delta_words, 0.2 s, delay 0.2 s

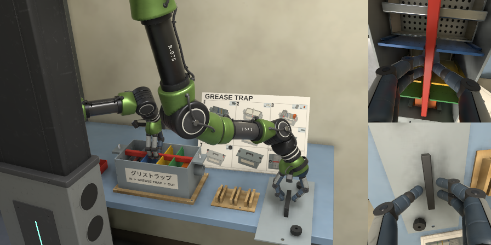R 296 779 1070, -8 100 3, -94 -9 32, 22, tips 0 -20 145, 12 19 147, -12 20 146. L -140 702 1259, -1 100 -8, 33 8 94, 12, tips 0 13 145, 12 -16 146, -12 -16 147. Base. Camera 831, -3 42 91, 100 6 0

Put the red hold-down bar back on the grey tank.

R left 1 down 13 tipaway 0 close 14t500508500i500492500m500494500 L up 22 away 4 ccw 8 open 34t500519500i500484500m500485500
